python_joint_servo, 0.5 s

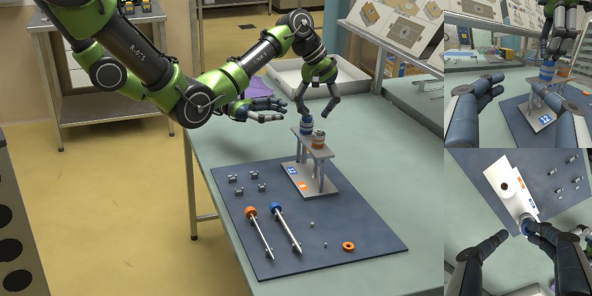R joints -8 31 82 -29 -86 -135, 681 -191 205, 0 1 -100, -74 67 1, 30, tips 0 -24 145, 12 23 146, -12 23 146. L joints -9 21 52 94 -78 -18, 662 -63 158, 69 -72 1, -72 -69 0, 45, tips 0 31 145, 12 -30 146, -12 -30 146. Torso joints 739. Base. Camera -81 -1025 735, 43 75 -50, 86 -51 -2
right.servo_j([-0.133, 0.541, 1.436, -0.501, -1.496, -2.356])
right.gripper.move(0.030)
right.move_thumb(0.000, -0.024, 0.145)
right.move_index(0.012, 0.023, 0.146)
right.move_middle(-0.012, 0.023, 0.146)
left.servo_j([-0.154, 0.362, 0.910, 1.638, -1.359, -0.312])
left.gripper.move(0.045)
left.move_thumb(0.000, 0.031, 0.145)
left.move_index(0.012, -0.030, 0.146)
left.move_middle(-0.012, -0.030, 0.146)
torso.move(0.739)
base.move(0.000, 0.000, 0.000)

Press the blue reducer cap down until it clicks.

right.servo_j([-0.108, 0.539, 1.558, -0.509, -1.598, -2.398])
right.gripper.move(0.034)
right.move_thumb(0.000, -0.025, 0.145)
right.move_index(0.012, 0.025, 0.148)
right.move_middle(-0.012, 0.025, 0.148)
left.servo_j([-0.155, 0.351, 0.933, 1.636, -1.357, -0.301])
left.move_index(0.012, -0.031, 0.147)
left.move_middle(-0.012, -0.031, 0.147)
